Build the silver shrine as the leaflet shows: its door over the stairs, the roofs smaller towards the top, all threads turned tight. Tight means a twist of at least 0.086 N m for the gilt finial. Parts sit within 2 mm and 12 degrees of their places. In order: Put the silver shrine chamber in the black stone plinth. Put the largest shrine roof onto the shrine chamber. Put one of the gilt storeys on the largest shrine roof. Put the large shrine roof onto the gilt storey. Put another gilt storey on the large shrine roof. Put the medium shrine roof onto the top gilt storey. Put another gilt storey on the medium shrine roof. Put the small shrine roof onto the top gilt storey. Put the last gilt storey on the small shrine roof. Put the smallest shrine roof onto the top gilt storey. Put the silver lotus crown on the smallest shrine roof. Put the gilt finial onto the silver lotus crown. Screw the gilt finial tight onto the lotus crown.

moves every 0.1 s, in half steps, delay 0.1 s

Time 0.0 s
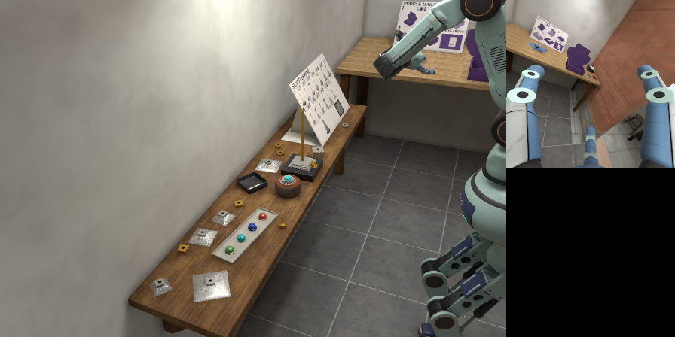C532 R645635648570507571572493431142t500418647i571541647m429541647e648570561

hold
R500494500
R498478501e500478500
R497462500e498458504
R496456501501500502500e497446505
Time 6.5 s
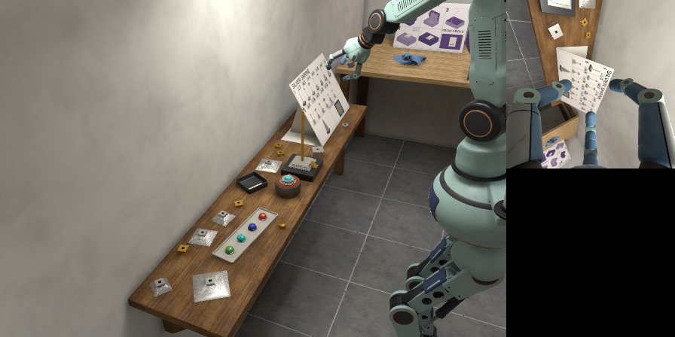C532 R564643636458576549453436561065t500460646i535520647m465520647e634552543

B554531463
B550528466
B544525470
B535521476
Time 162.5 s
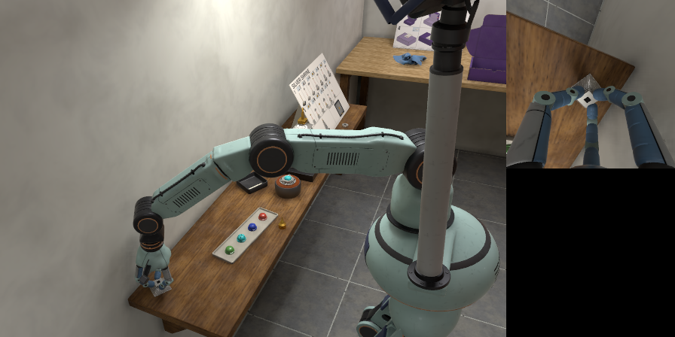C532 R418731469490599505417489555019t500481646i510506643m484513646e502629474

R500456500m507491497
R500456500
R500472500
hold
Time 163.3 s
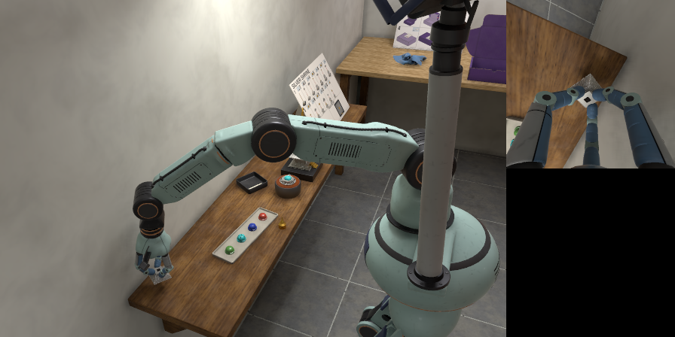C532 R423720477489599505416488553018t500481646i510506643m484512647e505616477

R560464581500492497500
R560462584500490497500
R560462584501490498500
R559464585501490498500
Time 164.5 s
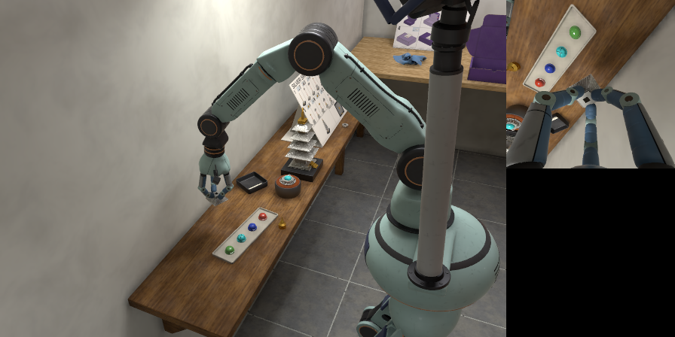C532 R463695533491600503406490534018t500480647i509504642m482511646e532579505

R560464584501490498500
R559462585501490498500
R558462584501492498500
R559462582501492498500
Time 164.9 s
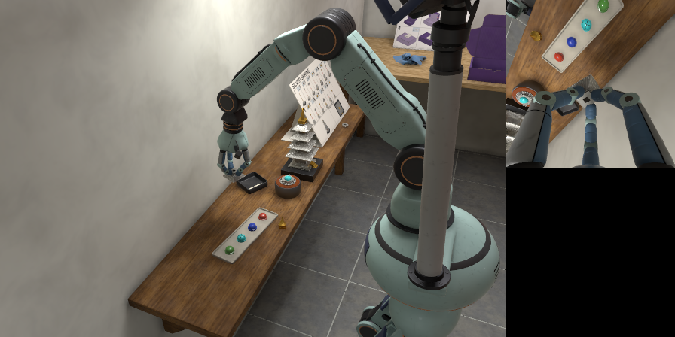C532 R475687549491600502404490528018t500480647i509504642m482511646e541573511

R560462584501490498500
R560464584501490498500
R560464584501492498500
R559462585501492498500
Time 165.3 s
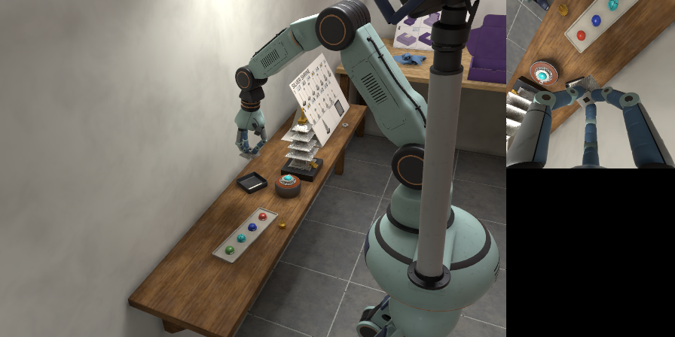C532 R488679567491600502403490521018t500480647i509504642m482511646e549570517

R559462585500490497500
R559462585500490497500
R559462582501490498500
R559462582501492498500
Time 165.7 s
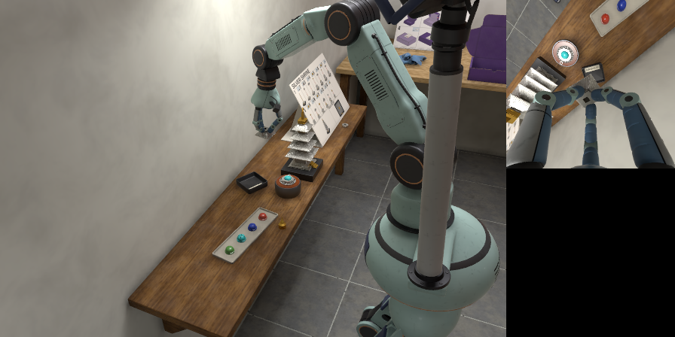C532 R501671586491600501401491513018t500480647i509504642m482511646e555571523

R561462586501492498500
R559464585501490498500
R559464582501490498500
R559464582501492498500
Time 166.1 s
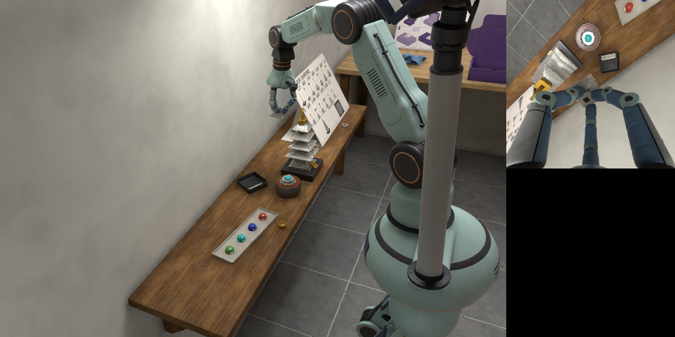C532 R514662605492600500401492506018t500480647i509504642m482511646e560574532

R555466580501492498500
R546484563501492498500
R531502545501494498500
R515504521
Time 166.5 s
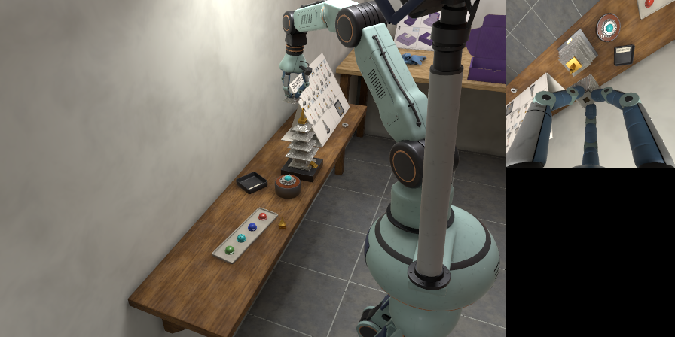C532 R525659620493600500400493500018t500480647i509504642m482511646e563579540

R504502505
R500500500502500501500
Rt499508497i499499499m507492497
hold
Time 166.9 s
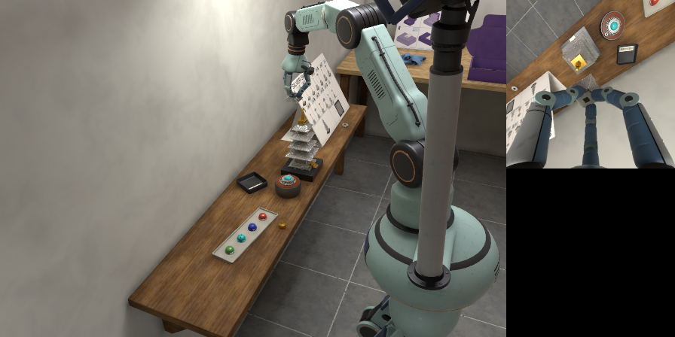C532 R525659620492600500400492500018t500480647i509504642m482511647e563579541

hold
hold
R517502487498494499500
R532506476497490498500
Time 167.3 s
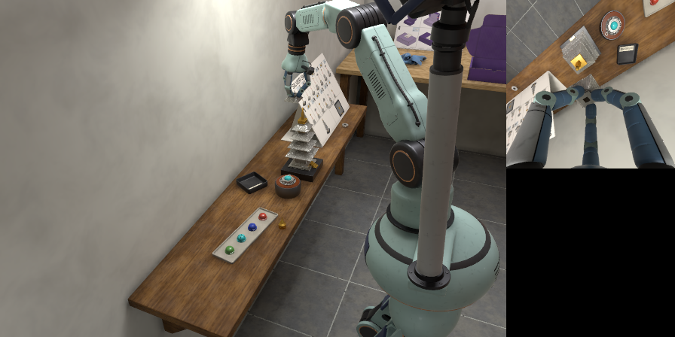C532 R526659619493600500400493498018t500480647i509504642m482511647e564578540

R535508476496490499500
R528512478496490499500
R517514487
R507514498
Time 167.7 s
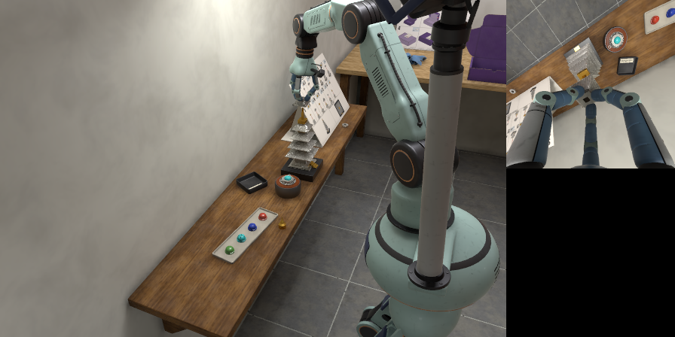C532 R532662614493600497401493492018t500480647i509504642m482511647e566575537

R502514501
R500514500498500499500
R500514500
R500512500
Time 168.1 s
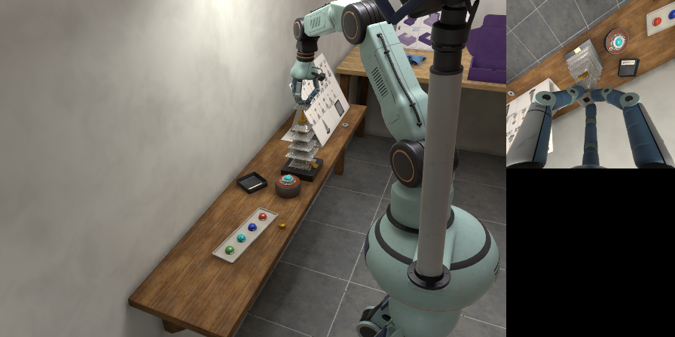C532 R532665614494600496401494492018t500480647i509504642m482511647e566576539

hold
R500502500
hold
hold
R500508500
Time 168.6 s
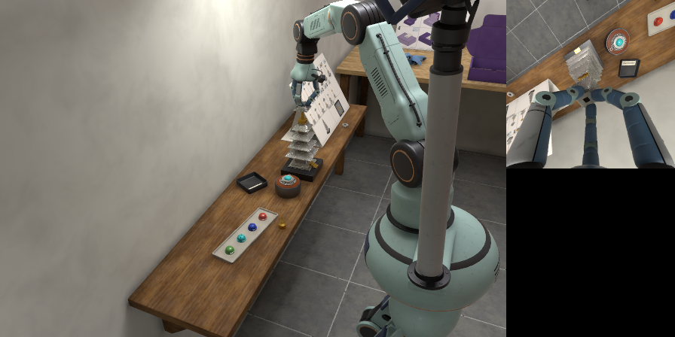C532 R532666614494600496401494492018t500480647i509504642m482511647e566576539

R500516500
R500520500
R500520500
R500524500
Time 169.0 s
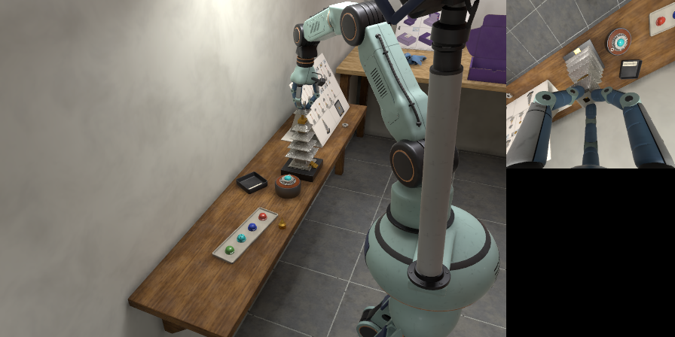C532 R533670614494600496400494492018t500480647i509504642m482511647e566577540

R500528500
R500528500t499508497m508491496
R500524500
R500514500
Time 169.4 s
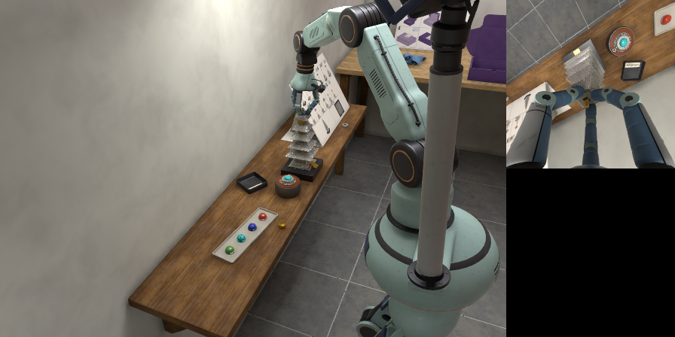C532 R533675614494600496400494492018t500480647i509504642m482511647e565579541

hold
hold
Rt500504499m504495498
Rt500499500i500500501m501500500
Rt500498500i502501500m498501500
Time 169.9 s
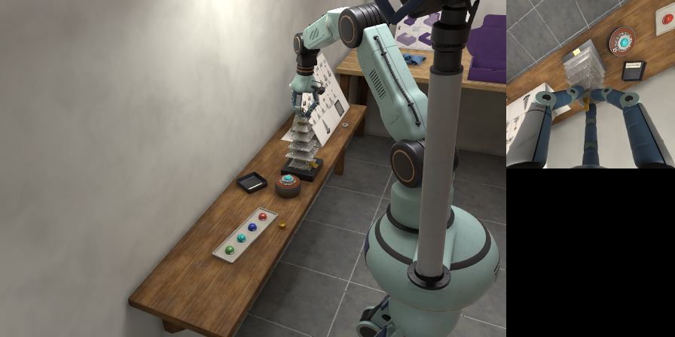C532 R533676614494600497401494492018t500480647i509504642m482511647e565579541

Rt500496500i504502501m496502500
Rt500493499i510506501m493503499
Ri511507503
Ri509506503m497501500
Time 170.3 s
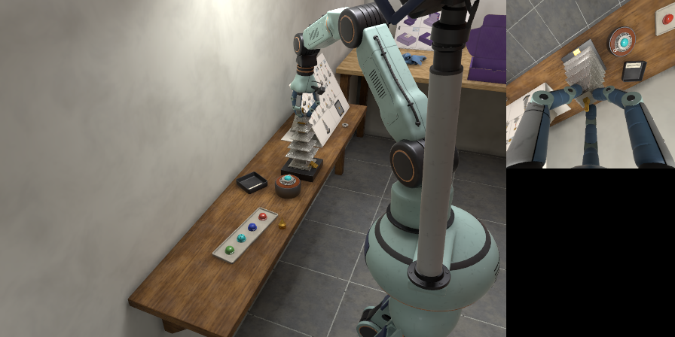C532 R533676614494600496400494492030t500474647i515507643m478514647e565579541

Rt500499500i506504503
Ri504503501
Rt500501500i502502501
hold
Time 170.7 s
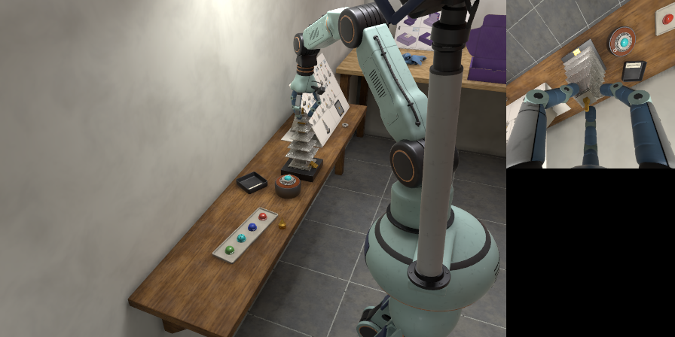C532 R533676614494600496400494492039t500472646i523513646m476514647e565579541

hold
R500474500
R504450505502500501500m501499500
R517444517509506501500
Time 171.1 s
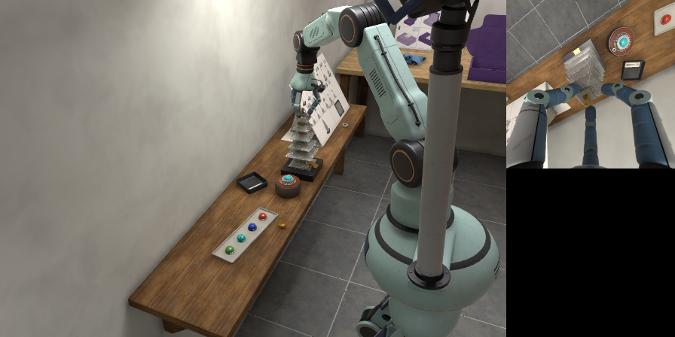C532 R533670615493600497401493492039t500473646i524514647m476514647e566577540

R532452531516512502500
R539462538522516504500
R541470539526520504500
R541474539528522506500
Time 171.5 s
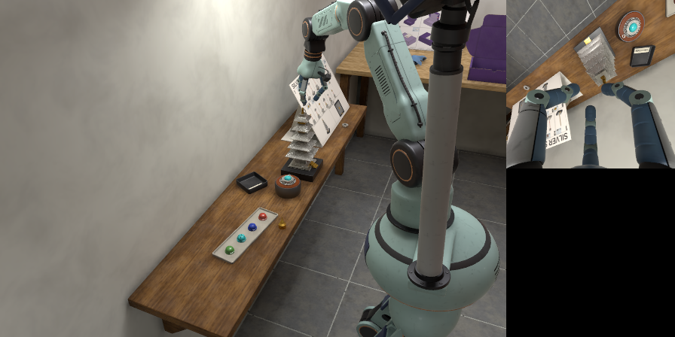C532 R540662623491599513400491503038t500473646i523514647m477513647e571572536

R539476541529522508500
R539476541530520510500
R541476539529520511500
R541476539529520511500
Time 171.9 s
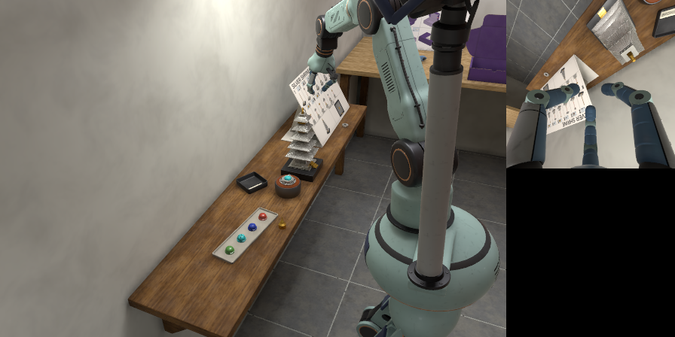C532 R549656632488593536403482516038t500473646i523514647m477513647e575567531

R541476542529520511500
R539476541528520513500
R539478538528518516500
R539478538528516516500
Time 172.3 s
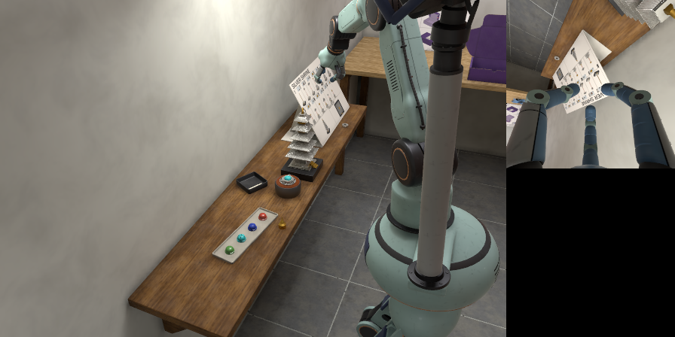C532 R558651642486582556409468524038t500473646i523514647m477513647e579565528

R537478537525516516500
R522488524516510509500
hold
hold
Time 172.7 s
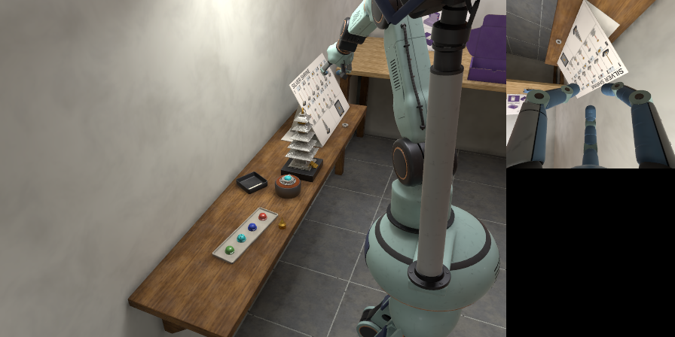C532 R563648648485573566413458527038t500473646i523514647m477513647e581564528

R498500499
hold
B500497500
B500493500
B500488500
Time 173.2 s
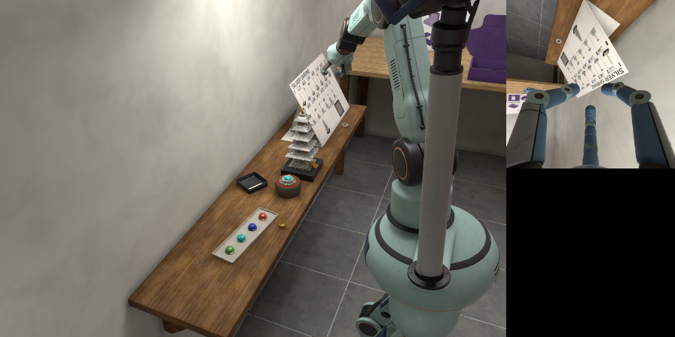C532 R563648648485573567413458526038t500473646i523514647m477513647e582564529

B500484500
B500479500
B500475500
B501472500
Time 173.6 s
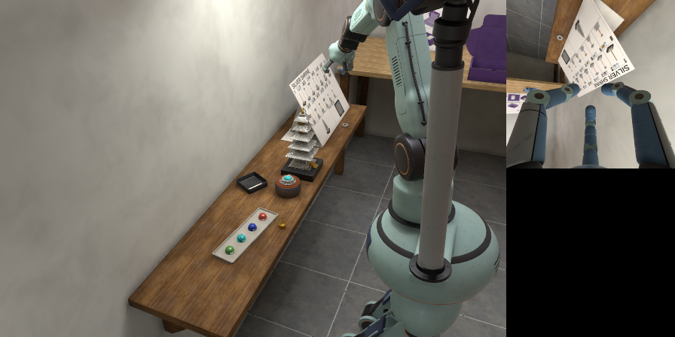C532 R566648655485573567413458526038t500473646i523514647m477513647e585564537

B501469500
B500467500
B500466500
B500464500
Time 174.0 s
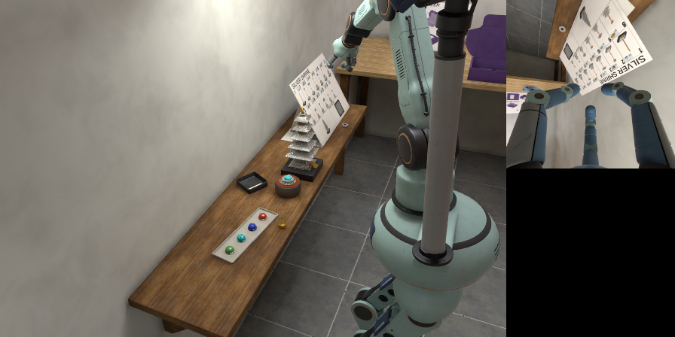C532 R573648670485573567413458526038t500473646i523514647m477513647e591564550

B500463500
B501463500
B501464500
B500465500
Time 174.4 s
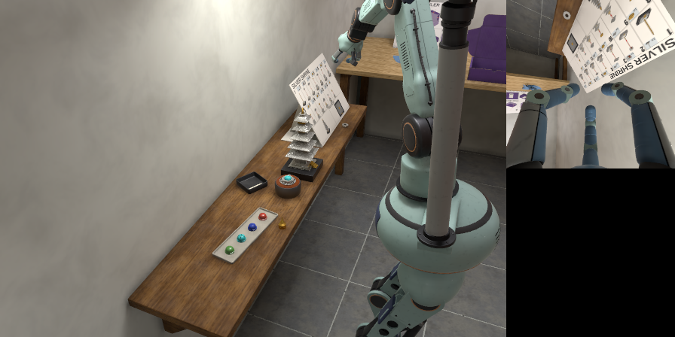C532 R580648685485573566413458526038t500473646i523514647m477513647e598564564

B500467500
B500470500
B500474500
B500477500
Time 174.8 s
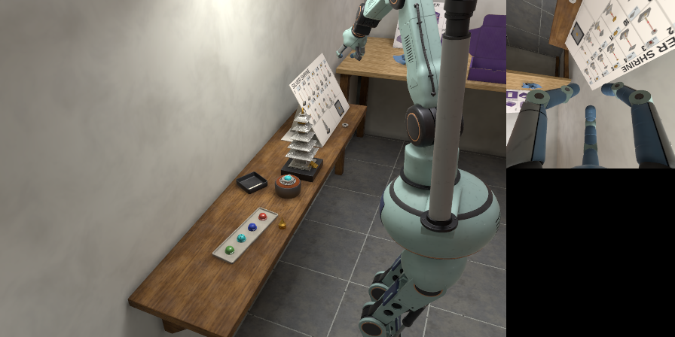C532 R585648696485573566413458526038t500473646i523514647m477513647e604564576

B501480500
B501484500
B500490500
B500495500
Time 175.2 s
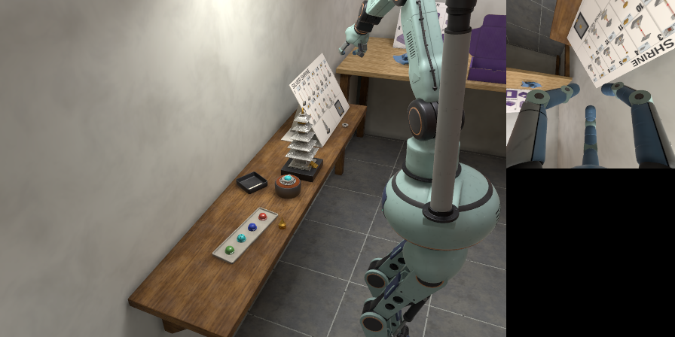C532 R588648703485573566413458526038t500473646i523514647m477513647e606564583

hold
hold
hold
hold
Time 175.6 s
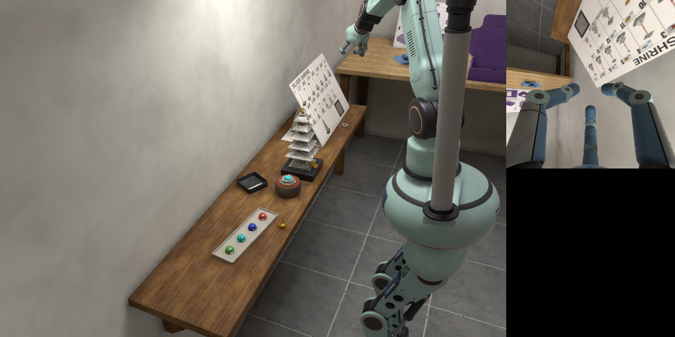C532 R588648703485573567413458526038t500473646i523514647m477513647e607564583

R502534501494500498500
R500568503485500497500
R499590504476500495500
R499600504472500494500
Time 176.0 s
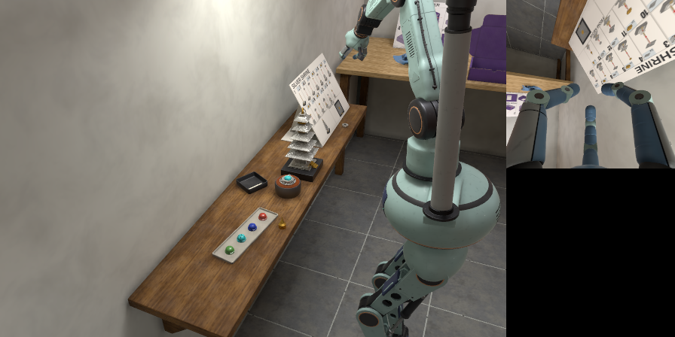C532 R588658703486578561412462529038t500473646i523514647m477513647e605569590

R499606504470500493500
R502606504469500492500
R502606504469500492500
R502608504468500494500
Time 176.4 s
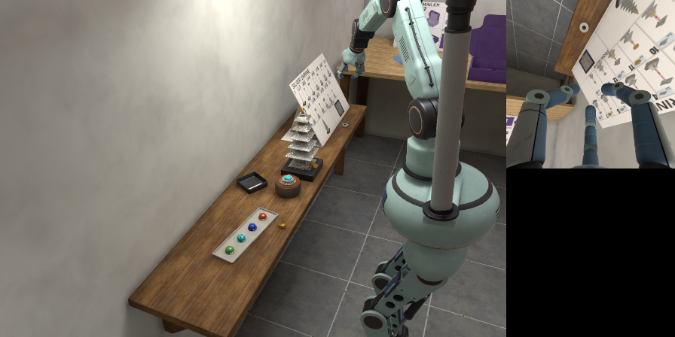C532 R589684704492592538410476538038t500473646i523514647m477513647e603583605

R501606506469500495500
R499608504470500493500
R499606504470500493500
R499604504470500493500
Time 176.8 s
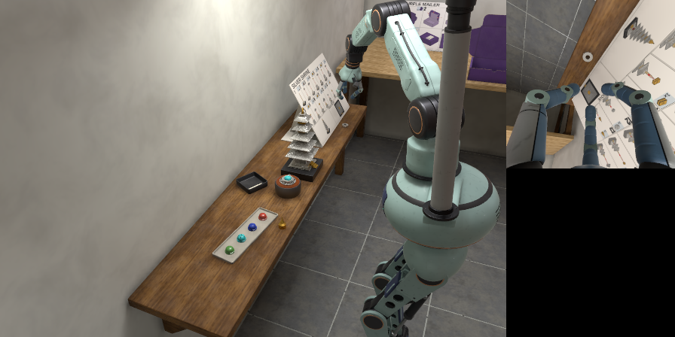C532 R589705704496598518410489541038t500473646i523514647m477513647e602604619

R500590503475500494500
R500568503481500496500
R500538500
hold
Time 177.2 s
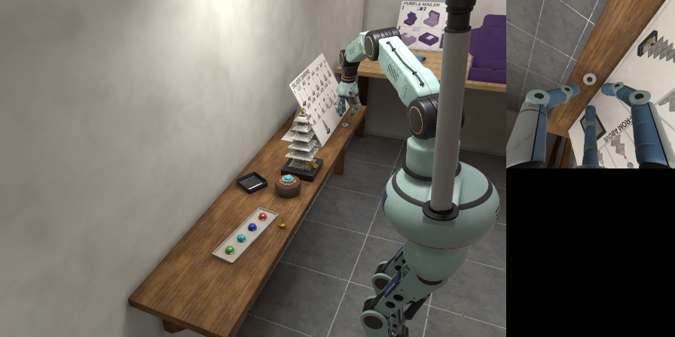C532 R589724704500600500409500542038t500473646i523514647m477513647e601623626

R500498500500500500500
hold
hold
hold
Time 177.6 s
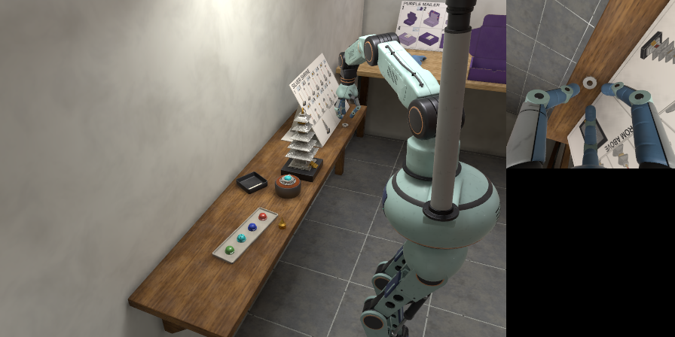C532 R589723704500600500409500542038t500473646i523514647m477513647e601624626

hold
R501522498
R504544498
R503546500
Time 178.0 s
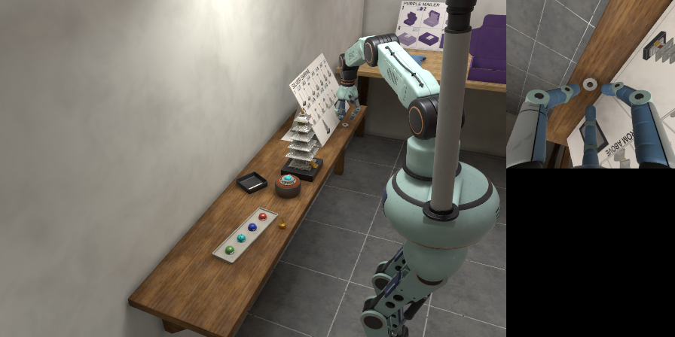C532 R590728704500600500409500542038t500473646i523514647m477513647e601626627

R502536501
R500528500
R500524500
R500514500
